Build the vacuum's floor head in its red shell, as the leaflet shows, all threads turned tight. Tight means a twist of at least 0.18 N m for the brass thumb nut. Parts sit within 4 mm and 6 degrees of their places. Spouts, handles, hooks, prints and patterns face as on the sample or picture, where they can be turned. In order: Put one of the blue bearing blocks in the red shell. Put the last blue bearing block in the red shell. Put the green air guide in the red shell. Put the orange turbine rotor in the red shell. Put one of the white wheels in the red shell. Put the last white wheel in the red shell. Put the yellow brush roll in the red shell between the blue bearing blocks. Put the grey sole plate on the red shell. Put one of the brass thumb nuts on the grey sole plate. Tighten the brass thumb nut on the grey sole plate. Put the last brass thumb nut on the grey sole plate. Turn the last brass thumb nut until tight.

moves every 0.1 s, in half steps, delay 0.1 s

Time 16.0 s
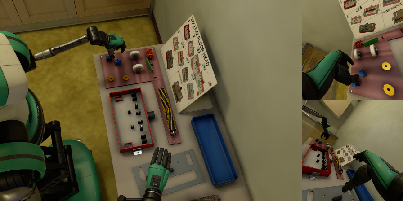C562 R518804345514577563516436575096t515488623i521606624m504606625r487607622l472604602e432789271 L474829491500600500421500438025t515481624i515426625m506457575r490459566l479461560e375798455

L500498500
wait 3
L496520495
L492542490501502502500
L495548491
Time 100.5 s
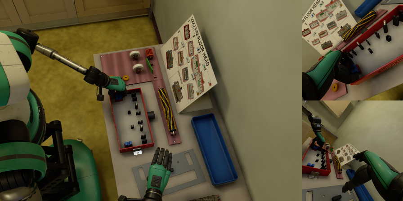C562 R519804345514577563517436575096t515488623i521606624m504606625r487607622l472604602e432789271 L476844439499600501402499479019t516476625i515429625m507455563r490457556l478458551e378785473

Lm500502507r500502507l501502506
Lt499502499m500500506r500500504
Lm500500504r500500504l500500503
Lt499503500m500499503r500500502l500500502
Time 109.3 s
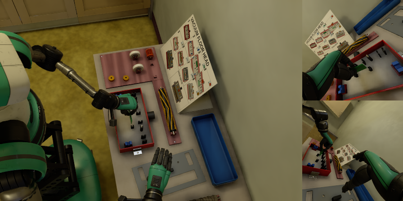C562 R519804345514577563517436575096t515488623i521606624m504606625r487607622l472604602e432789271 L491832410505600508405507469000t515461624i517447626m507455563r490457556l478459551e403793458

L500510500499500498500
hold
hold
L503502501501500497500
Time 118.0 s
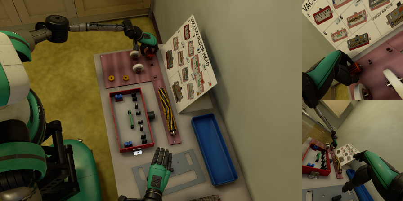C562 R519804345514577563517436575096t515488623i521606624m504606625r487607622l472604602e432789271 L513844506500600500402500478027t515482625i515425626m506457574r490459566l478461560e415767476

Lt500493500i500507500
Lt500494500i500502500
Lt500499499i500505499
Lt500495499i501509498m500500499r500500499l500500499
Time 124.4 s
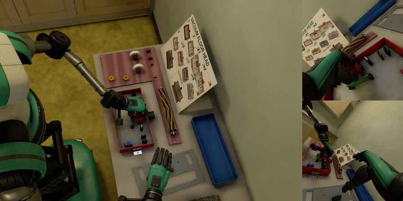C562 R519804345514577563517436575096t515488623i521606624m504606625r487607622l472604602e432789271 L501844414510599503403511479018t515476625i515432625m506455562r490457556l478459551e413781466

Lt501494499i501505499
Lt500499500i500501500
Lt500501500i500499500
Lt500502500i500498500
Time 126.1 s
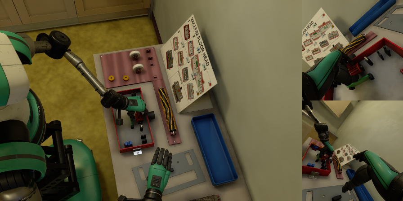C562 R519804345514577563517436575096t515488623i521606624m504606625r487607622l472604602e432789271 L501844414510599502403510479022t515479624i515430625m506455562r490457556l478459551e413781466

Lt500511500i499485501
Li499486501
L502486499t500517500i499479500m500501504r500501502l500501501
L500462500t500524498i500471498m500502507r500502506l500502505
L501432502500500494500t500528498i500468497m500501508l500501504
L497412505501500485500t500525497i500470496m500501507r500501503l500501503e494476527
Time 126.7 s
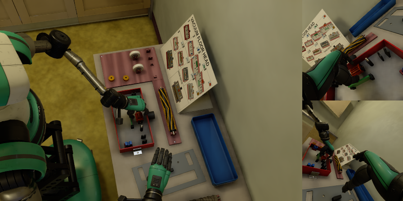C562 R519804345514577563517436575096t515488623i521606624m504606625r487607622l472604602e432789271 L501840413510599502403510479031t515485625i515423625m506456566r490459558l478460553e413780467

L491412524502498474500t500504500i500501500m500500505r500500502l501500502e475472540
L485426551504498467500t500490501i500514502r500500502
L481450576505500465500t500487502i500516503m500500502
L479472591506500467500t500490501i500509501r500500502l500500502
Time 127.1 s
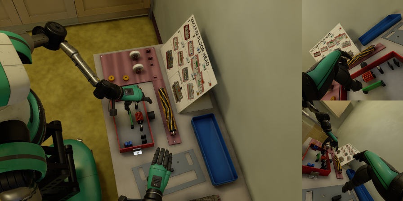C562 R519804345514577563517436575096t515488623i521606624m504606625r487607622l472604602e432789271 L501822419527596504406527478057t515503623i515404624m506457573r490459563l479460556e407775475

L479490597508498468500r500500502
L482498599510498472500r500500502l500500502e430464536
L482502599511498477500e440460530
L482502599512498479500e447462524
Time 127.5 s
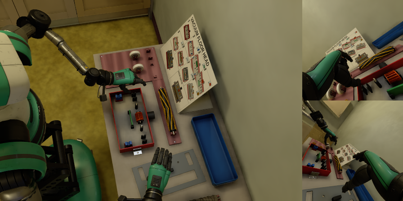C562 R519804345514577563517436575096t515488623i521606624m504606625r487607622l472604602e432789271 L497818439548587509415549480043t515493624i515413625m506457574r490459565l478460558e391768485

L482504599511498484500e452464520
L482502599511498488500e459462518
L484500598508500493500
L484500598508500498500
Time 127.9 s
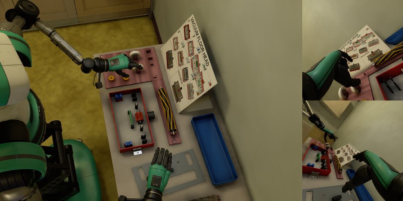C562 R519804345514577563517436575096t515488623i521606624m504606625r487607622l472604602e432789271 L493819461558580517422560484043t515493624i515413625m506457574r490459566l478460559e380760489

L484500598
L484500598501500504500
L486506597498500507500
L485512595496500508500
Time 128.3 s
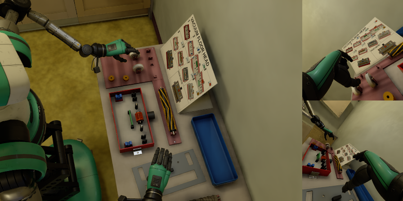C562 R519804345514577563517436575096t515488623i521606624m504606625r487607622l472604602e432789271 L489819482558579519422561487043t515493624i515413625m506457574r490459566l478460559e374751492

L490526577492500509500
L493540551490500509500
L497540524490500509500
L501532508490500508500
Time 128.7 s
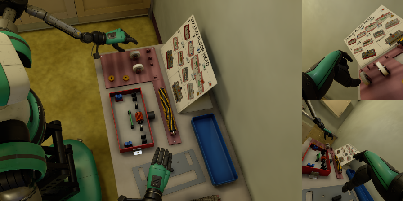C562 R519804345514577563517436575096t515488623i521606624m504606625r487607622l472604602e432789271 L487825498552584515418554484043t515493624i515413625m506457574r490459566l478460559e373750492

L503518501493500504500
L500508500
hold
hold
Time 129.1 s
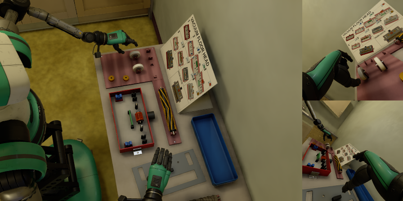C562 R519804345514577563517436575096t515488623i521606624m504606625r487607622l472604602e432789271 L487829499549586511416550481043t515493624i515413625m506457574r490459566l478460559e374752491

L506522498
L512542498
L515546501
L518538505e524530490
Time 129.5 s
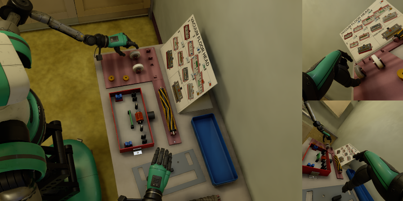C562 R519804345514577563517436575096t515488623i521606624m504606625r487607622l472604602e432789271 L488835499549587511416550481043t515493624i515413625m506457574r490459566l478460559e376756490

L516528503
L513520502
L507514502
L505508503
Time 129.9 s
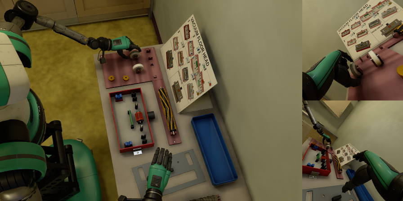C562 R519804345514577563517436575096t515488623i521606624m504606625r487607622l472604602e432789271 L491842500549587511416550481043t515493624i515413625m506457574r490459566l478460559e380762488

L503504501
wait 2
Lt500498500i500504500
Lt500496500i500506500
Lt500496500i500506500
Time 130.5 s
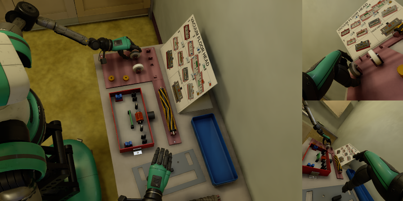C562 R519804345514577563517436575096t515488623i521606624m504606625r487607622l472604602e432789271 L492842500549586511416550481042t515493624i515414625m506457574r490459566l478460559e381763488

Lt500496500i500506500
Lt500496500i500500501
hold
Lt500496500i500499500
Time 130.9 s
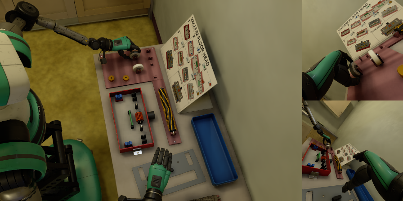C562 R519804345514577563517436575096t515488623i521606624m504606625r487607622l472604602e432789271 L492842500549586511416550481035t515488624i515419625m506457574r490459566l478460559e381763488

Lt500496500i500499499
Lt500496500
Lt500496500i500499500
Lt500496500
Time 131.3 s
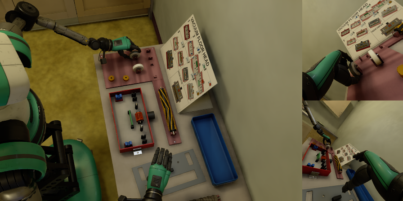C562 R519804345514577563517436575096t515488623i521606624m504606625r487607622l472604602e432789271 L492842500549587511416550481032t515484624i515417625m506457574r490459566l478460559e381763488

Lt500498500i500505500
Lt501494499i501510500m500500498r500500498l501500499
Lt501490498i501513499m500500497r500500497l501500497
Lt501489498m500500497
Lt501487498i501511499m500500497r500500497
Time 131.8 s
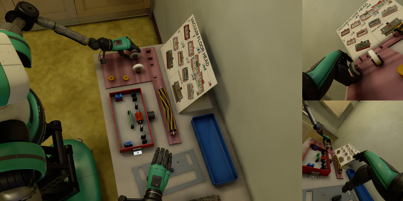C562 R519804345514577563517436575096t515488623i521606624m504606625r487607622l472604602e432789271 L492842500549586511416550481030t515483624i515419625m506457572r490459563l479460557e381763488

Lm500500497r500500497l500500498
Lm500500497l500500498
Lm500500497r500500497l500499498
hold
Lm500500497r500499497l500499498
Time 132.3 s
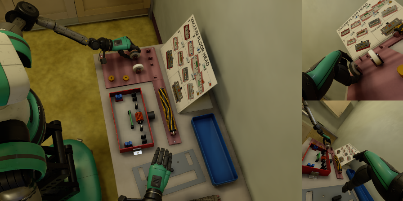C562 R519804345514577563517436575096t515488623i521606624m504606625r487607622l472604602e432789271 L492842500549586511416550481029t515482624i516419625m506457568r490460560l479460554e381763488

hold
L500494500m500500497l500499498
L500486500m500499498r500499498l500499498
L500478500
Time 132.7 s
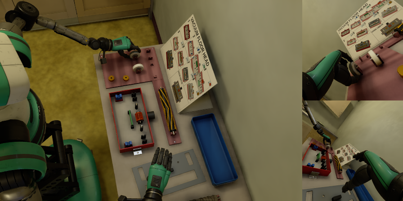C562 R519804345514577563517436575096t515488623i521606624m504606625r487607622l472604602e432789271 L492841500549586511416550481029t515482624i516419625m506457564r490459557l478459552e381763488

L498472501
L499456498501502502500
L499436498
L501416489499500504500
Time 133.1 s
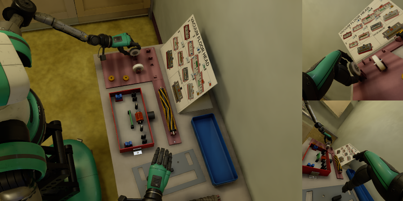C562 R519804345514577563517436575096t515488623i521606624m504606625r487607622l472604602e432789271 L492833500549587511415550482030t515482624i516419625m506456564r490458556l478458551e379758490

L502410474497500505500
L507426445497500505500
L508452415498500507500
L509476400
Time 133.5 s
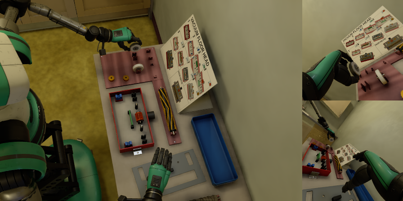C562 R519804345514577563517436575096t515488623i521606624m504606625r487607622l472604602e432789271 L493817491546588510414547481030t515482624i516419625m506456564r490458556l478458551e376747493

L512490395499500504500
L514498394499500504500
L512500395500500506500e542524495
L512500395498500507500
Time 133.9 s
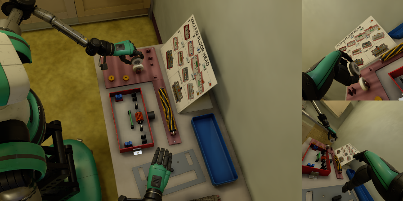C562 R519804345514577563517436575096t515488623i521606624m504606625r487607622l472604602e432789271 L496815469543590510412544480030t515482624i516419625m506456564r490458556l478458551e380750492

L514498394
L513500393499500504500
L511500393499500504500
L512498395497500505500e564538471
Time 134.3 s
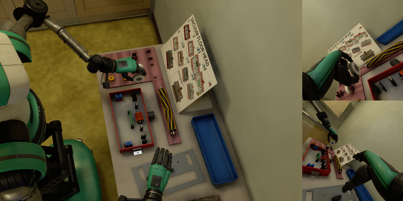C562 R519804345514577563517436575096t515488623i521606624m504606625r487607622l472604602e432789271 L499815446540591510411541480030t515482624i516419625m506456564r490458556l478458551e392758489

L512498395497500505500e568536465
L514498394499500504500e570540456
L512500395499500504500e569540448
L512500395499500504500e569536442
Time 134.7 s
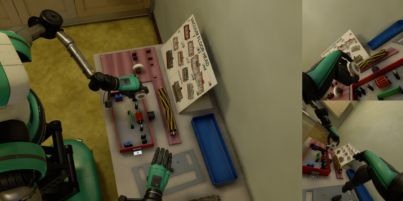C562 R519804345514577562517436575096t515488623i521606624m504606625r487607622l472604602e432789271 L501815423537593509410538479030t515482624i516419625m506456564r490458556l478458551e406766481

L512500395499500504500e567534434
L512502395499500504500e563532429
L512510395499500504500e557530424
L511528404497500505500e546530422
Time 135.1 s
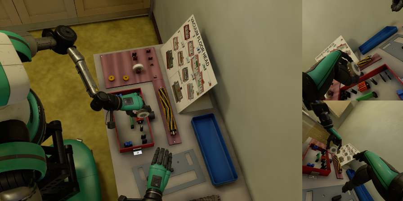C562 R519804345514577562517436575096t515488623i521606624m504606625r487607622l472604602e432789271 L504815400534594508409535479030t515482624i516419625m506456564r490458556l478458551e421774467

L511546417e533530428
L507558449499500503500e515524451
L502558480499500504500
L501546497
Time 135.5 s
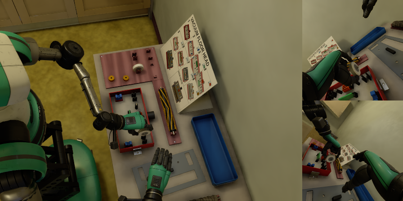C562 R519804344514577563517436575096t515488623i521606624m504606625r487607622l472604602e432789271 L506827386530595508407531479030t515482624i516419625m506456564r490458556l478458551e428781452

L500534500499500503500
L501516502
hold
hold
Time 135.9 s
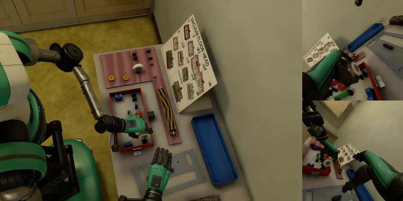C562 R519804345514577563517436575096t515488623i521606624m504606625r487607622l472604602e432789271 L506832386529595507407530478030t515482624i516419625m506456564r490458556l478458551e427782451

hold
L500500500
L501504502
hold
L500504500
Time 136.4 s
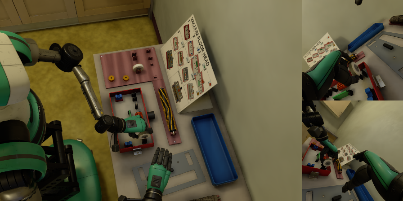C562 R519804345514577563517436575096t515488623i521606624m504606625r487607622l472604602e432789271 L506832386529595507407530478030t515482624i516419625m506456564r490458556l478458551e427782451

L500508500
L500514500
L500518500
L500520500
